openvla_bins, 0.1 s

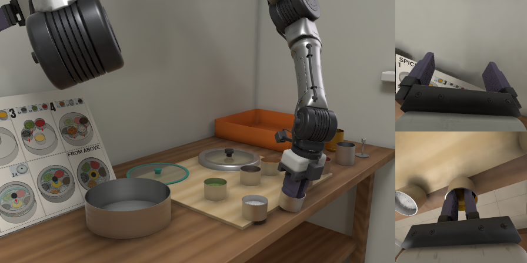R 226 140 980, -19 90 40, 82 -8 56, 16. L -389 -245 899, -84 15 53, 46 -34 82, 94. Base. Camera 429, 0 -97 -25

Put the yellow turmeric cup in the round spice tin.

128 123 127 128 128 126 52 128 128 128 128 128 128 255 128 128 128
